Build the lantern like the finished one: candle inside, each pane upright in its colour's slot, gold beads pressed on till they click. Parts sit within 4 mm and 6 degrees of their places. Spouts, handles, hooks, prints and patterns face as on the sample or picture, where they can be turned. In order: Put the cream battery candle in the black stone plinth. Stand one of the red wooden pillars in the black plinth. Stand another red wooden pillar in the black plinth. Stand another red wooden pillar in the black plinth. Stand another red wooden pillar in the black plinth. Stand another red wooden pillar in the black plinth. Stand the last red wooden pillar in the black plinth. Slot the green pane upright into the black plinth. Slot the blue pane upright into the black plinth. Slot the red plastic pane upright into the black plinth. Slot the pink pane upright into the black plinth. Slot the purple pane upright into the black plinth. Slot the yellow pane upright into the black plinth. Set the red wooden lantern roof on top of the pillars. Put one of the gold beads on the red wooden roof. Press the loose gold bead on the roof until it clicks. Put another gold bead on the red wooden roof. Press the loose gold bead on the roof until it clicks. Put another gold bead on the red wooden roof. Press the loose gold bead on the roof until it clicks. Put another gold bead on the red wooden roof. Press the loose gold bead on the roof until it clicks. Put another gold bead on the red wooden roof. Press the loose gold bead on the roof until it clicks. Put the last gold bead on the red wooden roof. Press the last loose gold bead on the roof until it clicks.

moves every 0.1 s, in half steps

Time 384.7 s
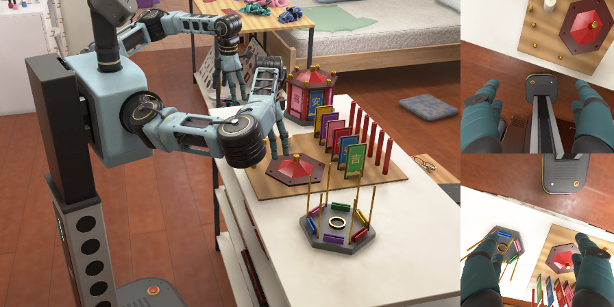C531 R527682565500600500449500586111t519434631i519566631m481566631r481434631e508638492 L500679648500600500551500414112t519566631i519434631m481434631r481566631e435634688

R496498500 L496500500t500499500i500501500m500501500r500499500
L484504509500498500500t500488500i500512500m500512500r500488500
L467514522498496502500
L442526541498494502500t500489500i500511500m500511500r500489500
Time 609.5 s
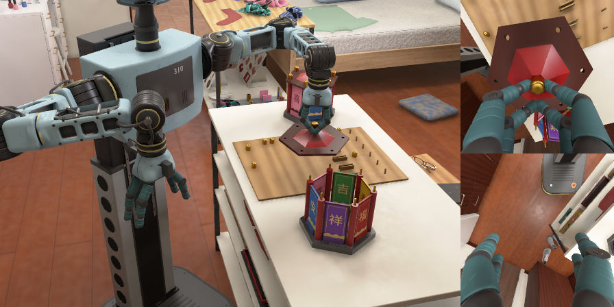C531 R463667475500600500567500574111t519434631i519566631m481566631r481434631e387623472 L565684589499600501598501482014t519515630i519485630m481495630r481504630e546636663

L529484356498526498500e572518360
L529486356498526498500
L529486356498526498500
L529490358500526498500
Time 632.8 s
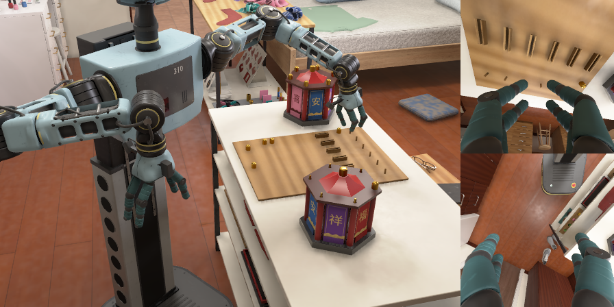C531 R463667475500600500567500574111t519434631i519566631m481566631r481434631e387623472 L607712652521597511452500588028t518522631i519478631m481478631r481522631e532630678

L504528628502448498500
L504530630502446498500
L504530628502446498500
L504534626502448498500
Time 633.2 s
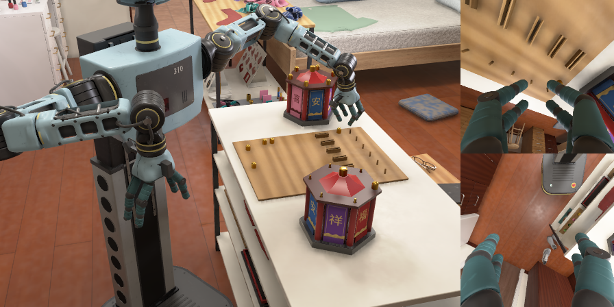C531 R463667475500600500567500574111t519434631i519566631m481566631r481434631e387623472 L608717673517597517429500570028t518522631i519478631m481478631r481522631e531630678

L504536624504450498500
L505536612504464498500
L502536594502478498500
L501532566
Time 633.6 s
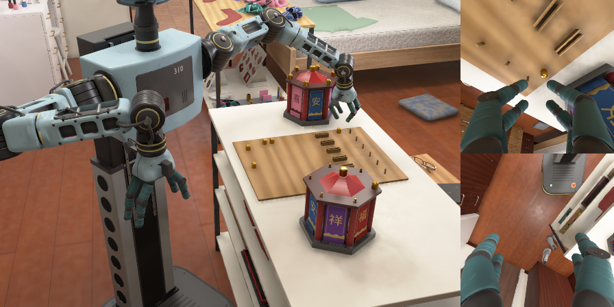C531 R463667475500600500567500574111t519434631i519566631m481566631r481434631e387623472 L608723690514597521416500555028t518522631i519478631m481478631r481522631e533632676

L500528540
L499518520
L498514506
hold
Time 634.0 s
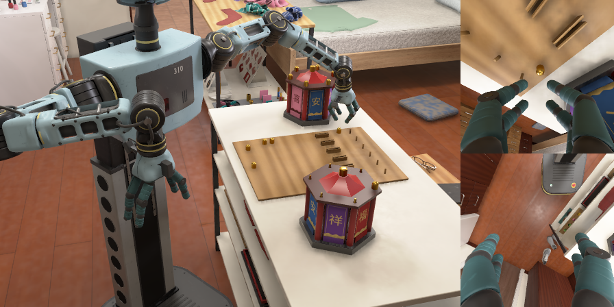C531 R463667475500600500567500574111t519434631i519566631m481566631r481434631e387623472 L609726694514597521416500554028t518522631i519478631m481478631r481522631e535634675

hold
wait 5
L496498498
hold
hold
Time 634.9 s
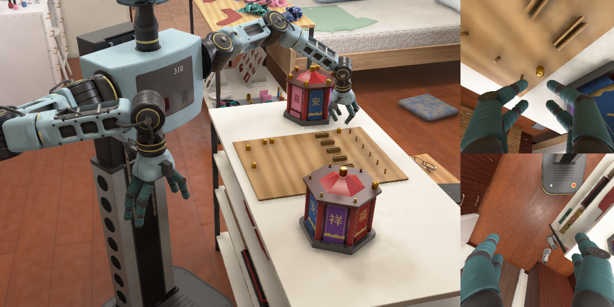C531 R463667475500600500567500574111t519434631i519566631m481566631r481434631e387623472 L608727693514597522416500554028t518522631i519478631m481478631r481522631e535634675

hold
L494518506
L493538512
L493552512
L496552508
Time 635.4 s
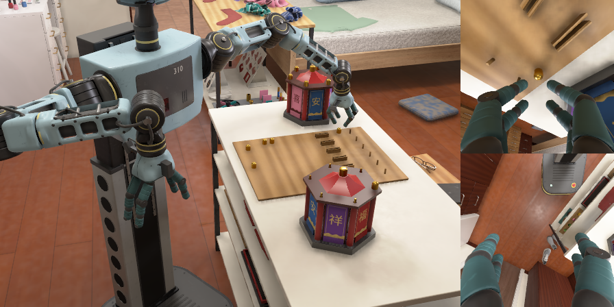C531 R463667475500600500567500574111t519434631i519566631m481566631r481434631e387623472 L608732694514597521416500554028t518522631i519478631m481478631r481522631e537636674

L496540504
L496526502
hold
L496504500
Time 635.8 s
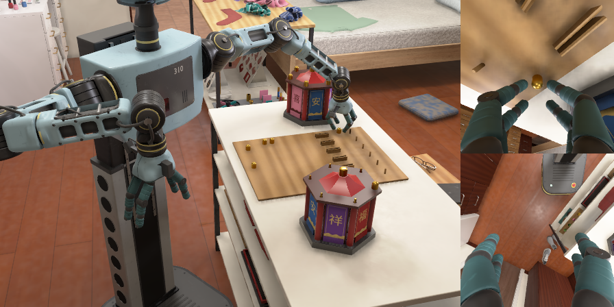C531 R463667475500600500567500574111t519434631i519566631m481566631r481434631e387623472 L608737695514597521416500554028t518522631i519478631m481478631r481522631e539639672

hold
hold
hold
L500500500t500495500i500505500m500506500r500494500
L500502500
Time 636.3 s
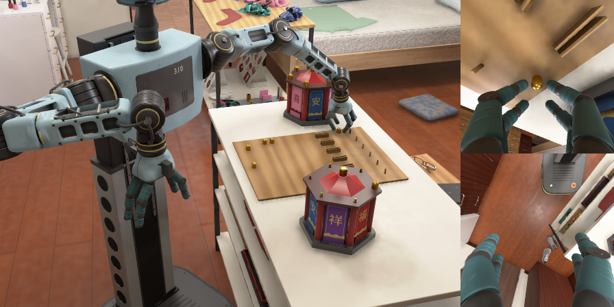C531 R463667475500600500567500574111t519434631i519566631m481566631r481434631e387623472 L608738695514597522416500554024t518520631i519480631m481480631r481520631e539639671

Lt500495500i500505500
Lt500495500i500505500m500506500r500494500
Lt500495500i500505500m500506500r500494500
Lt500495500i500505500m500506500r500494500
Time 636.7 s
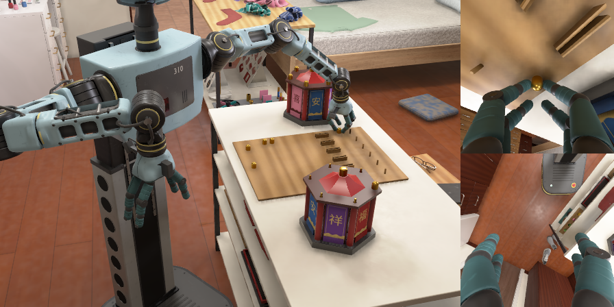C531 R463667475500600500567500574111t519434631i519566631m481566631r481434631e387623472 L608738695514597522416500554015t518515631i519484632m481487631r481514631e539640671

Lt500501500i500500499m500506500r500494500
Lm500506500r500494500
Lt500501499i500500499m500506500r500494500
Lt500498500i500501500m500504500r500496500
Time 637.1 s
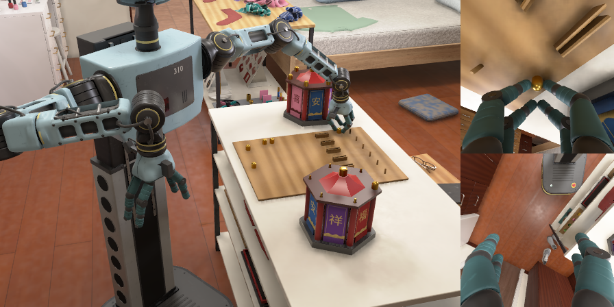C531 R463667475500600500567500574111t519434631i519566631m481566631r481434631e387623472 L608738695514597522416500554017t518516631i519483631m481493632r481507632e539640671

Lt500492498i500510497m500508496r500492496
Lt500486495i500519493m500516491r500484491
Lt500483492i500525488m500522486r500478486
hold
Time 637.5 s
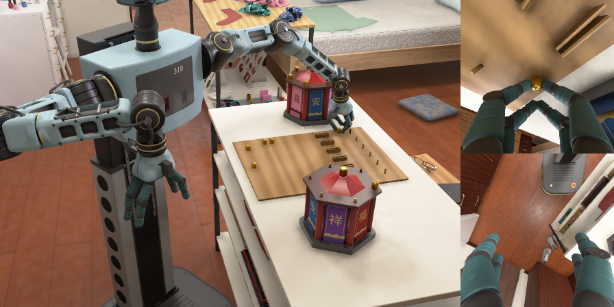C531 R463667475500600500567500574111t519434631i519566631m481566631r481434631e387623472 L608738695514597522416500554012t518513630i519485631m481495630r481505630e539640671

Li500526488m500521487r500479487
hold
Li500525488
L498494500
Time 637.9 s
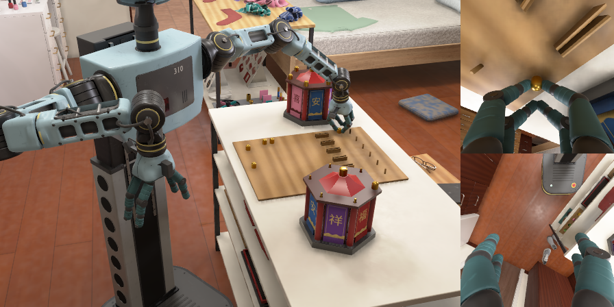C531 R463667475500600500567500574111t519434631i519566631m481566631r481434631e387623472 L608738695514597522416500554012t518513630i519485631m481495630r481505630e539640671

L498474496502504500500
L495448486500508500500
L492426458500516500500
L487410431500524500500e450452542
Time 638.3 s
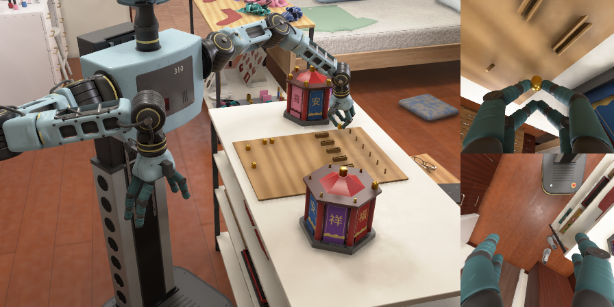C531 R463667475500600500567500574111t519434631i519566631m481566631r481434631e387623472 L608732693515597521418500557012t518513630i519485631m481495630r481505630e536636674

L485406403500530500500
L483408387500534500500
L482416377500536500500
L482422373500536500500
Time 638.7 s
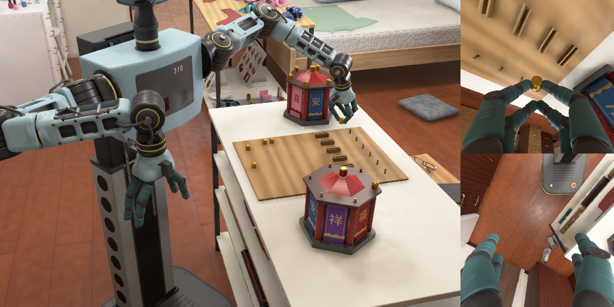C531 R463667475500600500567500574111t519434631i519566631m481566631r481434631e387622472 L605717674519596518431500572012t518513630i519485631m481495630r481505630e529629679

L482424369500536500500
L480426367500536500500
L480428367500536500500
L480430365498536500500
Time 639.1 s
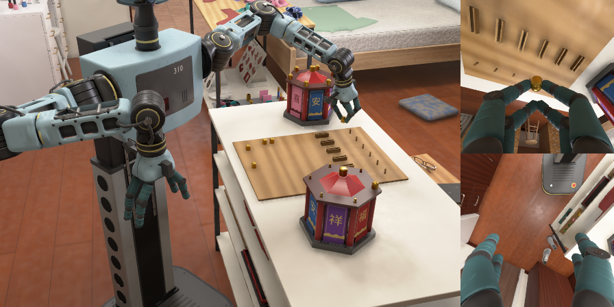C531 R463667475500600500567500574111t519434631i519566631m481566631r481434631e387622472 L603705653522596515446499584012t518513630i519485631m481495630r481505630e527627680

L480432363498536500500
L480436363498536502500
L480438363500536502500
L479442361500536500500
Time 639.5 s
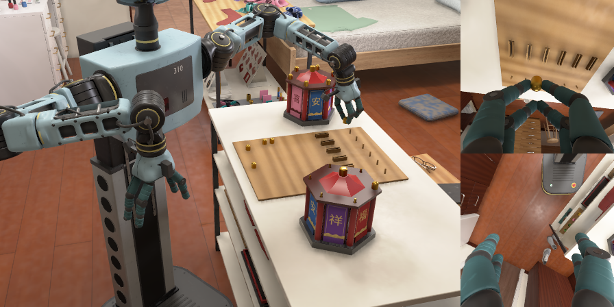C531 R463667475500600500567500574111t519434631i519566631m481566631r481434631e387622472 L600695631524596510464499593012t518512630i519485631m481495630r481505630e531628678

L479446361500536500500t500486494i500526487
L479450359498536500500
L479454359498534500500
L479458357498534500500
